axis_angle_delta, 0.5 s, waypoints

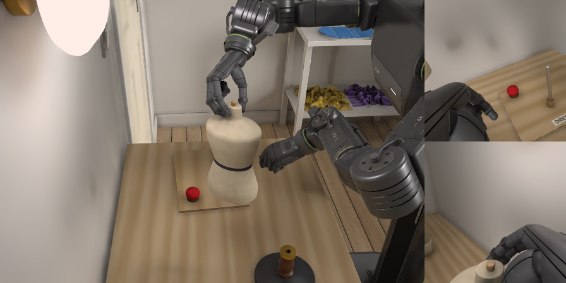R 525 223 426, -23 53 -82, 92 40 0, 22, tips 13 22 104, 20 55 106, 5 58 105, -9 36 47, -18 35 43. L 403 79 172, 8 -37 -93, -99 -14 -3, 28, tips 13 -11 104, 12 -67 105, 6 -37 62, -8 -33 55, -18 -33 50. Base. Camera 594 969 880, -3 -81 -58, -100 4 0

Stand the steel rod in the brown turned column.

right position: 0.0 0.0 0.1; rotation: 1.00 0.08 0.05 0.1; gripper: 0.7; thumb: 0.1 1.3 -0.4; index: -0.1 -0.8 -0.2; middle: 0.0 -0.6 -0.2; ring: 0.0 0.0 0.0; little: 0.1 0.0 0.1
left position: 11.0 -10.5 -2.8; rotation: -0.80 -0.09 0.59 16.6; thumb: 0.0 0.0 0.0; index: 0.0 0.0 0.0; middle: 0.0 0.0 0.0; ring: 0.0 0.0 0.0; little: 0.0 0.0 0.0
